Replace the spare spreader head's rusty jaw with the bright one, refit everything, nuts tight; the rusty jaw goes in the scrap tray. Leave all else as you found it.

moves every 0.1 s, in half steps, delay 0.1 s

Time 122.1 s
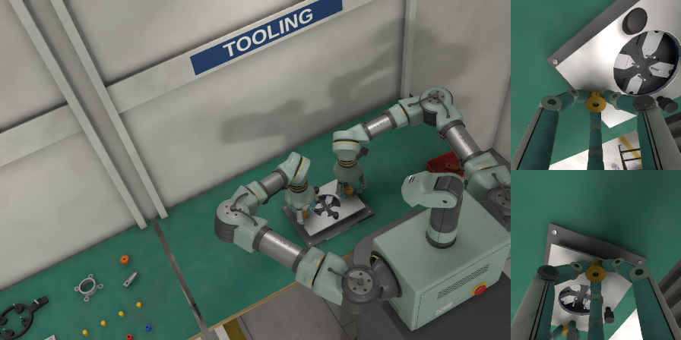C550 R522871524500600499518499402024t500479646i518509646m483510646e590800539 L483871505500600499596500527024t500520646i517490646m483490646e441795452

R502496498500658500500 L502496498500660500500
R502496500500658500500 L502496498500658500500
R502498500500658500500 L502496498500658500500
R502498500500650500500t500507497i490496495m508494496 L502496498500652500500t500494498i491505496m510504496
R502498498500612500500t500502499i496499499m503498499 L502496498500612500500t500498499i497502499m503501499
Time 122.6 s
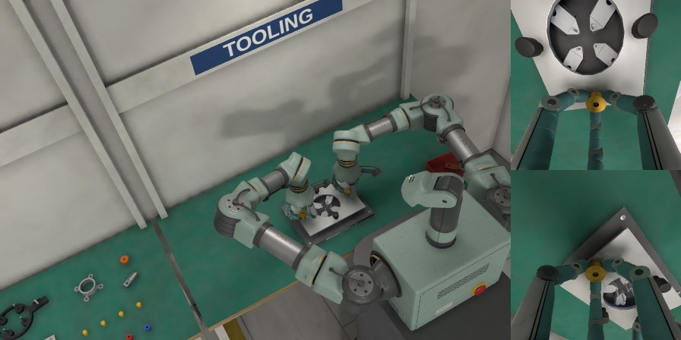C550 R522871524500600499420499440024t500479646i517509646m483510646e591807539 L483871505499600500566500425024t500520646i517490646m483490646e442790452

R502496498500558500500t500499500i501500500m499500500 L502496498500558500500t500501500i501500500m499500500
R502496498500478500500t500498500i502501500m498501500 L502498498500476500500t500502500i502499500m498499500
R502498498500410500500t500497500i503502500m497501500 L502498498500410500500t500503500i502499500m498499500
R502498498500364500500 L502498498500366500500
R502498498500346500500t500499500i503502500m498501500 L502498500500348500500t500501500
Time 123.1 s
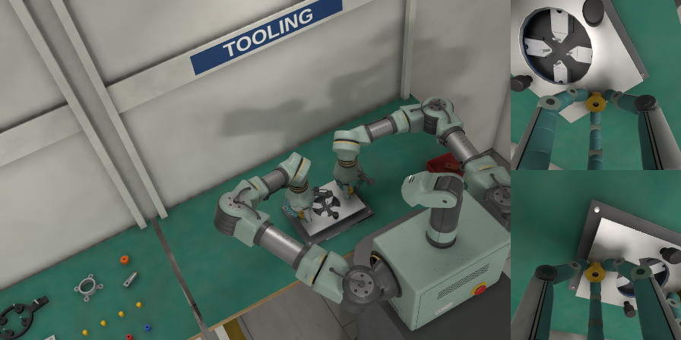C550 R522871524500600499406499466029t500477646i519510647m480511647e591809539 L483871505500600500542500409029t500523646i520489646m481488647e442789452

R502498500500342500500m499501500 L502498500500342500500i501499500m499499500
R502496500500342500500t500499500m499501500 L502498498500342500500m498499500
R502496500500342500500 L502498498500342500500t500501500i501499500
R502496498500342500500 L502496498500342500500i501499500
R502498498500342502500 L502498498500342500500
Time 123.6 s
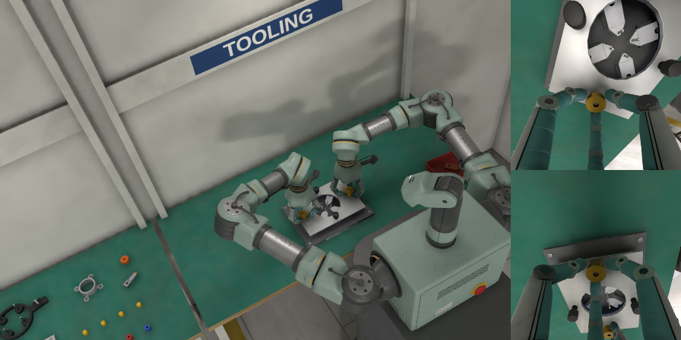C550 R522871525501600499487499401034t500475646i522512647m478512647e590801539 L483871505500600499600500495032t500524646i521488647m479488647e441794452

R502498498500342502500m500501500 L502496500500340500500t500501501
R502498498500342500500 L502498498500340500500
R502498498500342500500 L502498500500340500500
R502496500500340500500 L502498498500342502500
R502496500500340500500 L502498498500342502500
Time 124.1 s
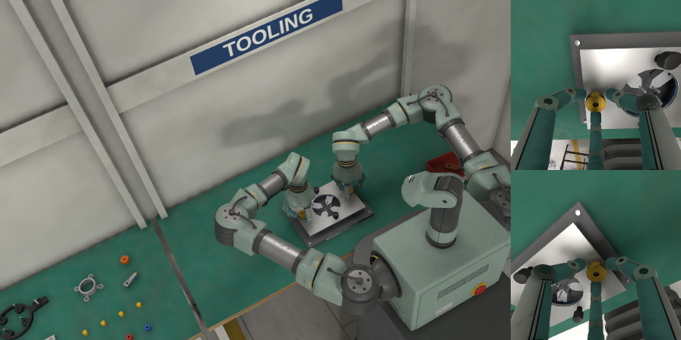C550 R522871524501600500584499445034t500475646i522512647m478513647e588795538 L483871505501600500548500588034t500526647i522488647m478487647e440800451

R504496500500340500500 L502496498500342500500
R504498498500342500500 L502498498500342500500
R502498498500342500500 L502496500500342500500
R502498498500342500500 L502498500500342500500
R502498498500342500500 L502498500500342500500
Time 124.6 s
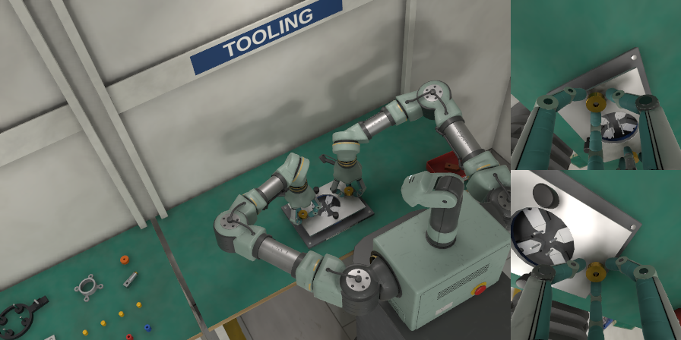C550 R522871525501600501586499551034t500475646i522512647m478513647e587790536 L483871505501600500442500582034t500526647i522488647m478487647e439806450

R502498500500342500500 L502498498500342500500
R502498498498342500500 L504498498500342500500
R502496498498340500500 L504498498500342500500
R502496500500340500500 L502498500500340500500
R504498500500342500500t500503500i496498500m504498500 L502496500500340500500t500495500i496502500m504502500
